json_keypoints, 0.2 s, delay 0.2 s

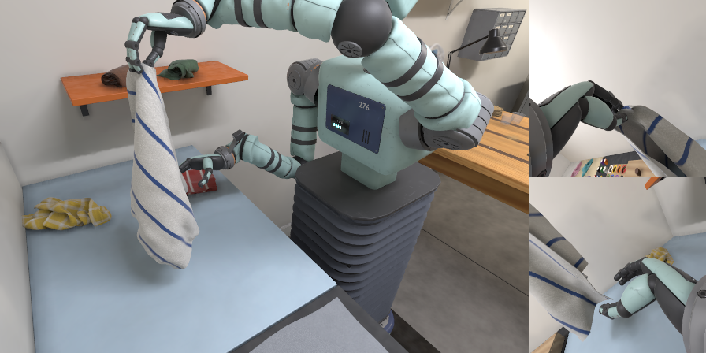R 506 -125 986, 70 69 -17, 70 -71 -1, 49, tips 12 9 104, 18 70 105, 3 71 105. L 593 -54 1278, 52 24 -82, -74 -35 -57, 0, tips 13 -35 103, 18 -47 105, 4 -47 104. Base. Camera 731 502 1414, -49 -69 -53, -82 57 3
{"right": {"points": [422.4, -208.4, 1006.9, 481.9, -100.4, 986.6, 530.7, -149.7, 986.2], "thumb": [12.4, 8.6, 104.1], "index": [17.8, 70.3, 105.1], "middle": [3.0, 70.9, 105.1]}, "left": {"points": [531.2, -82.4, 1376.8, 586.1, -57.6, 1272.6, 600.9, -50.5, 1284.0], "thumb": [12.9, -34.8, 102.9], "index": [17.8, -46.9, 104.8], "middle": [3.7, -46.9, 104.1]}, "base": [0.0, 0.0, 0.000]}

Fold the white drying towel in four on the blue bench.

{"right": {"points": [443.8, -189.3, 1001.0, 502.8, -81.1, 980.5, 551.9, -130.3, 980.1], "thumb": [12.5, 8.4, 104.1], "index": [17.7, 69.8, 105.1], "middle": [3.0, 70.5, 105.1]}, "left": {"points": [532.4, -83.7, 1376.2, 587.3, -58.7, 1271.9, 602.1, -51.7, 1283.3], "thumb": [14.2, -42.0, 100.4], "index": [17.5, -41.4, 102.3], "middle": [3.7, -45.1, 103.3]}, "base": [0.0, 0.1, 0.000]}
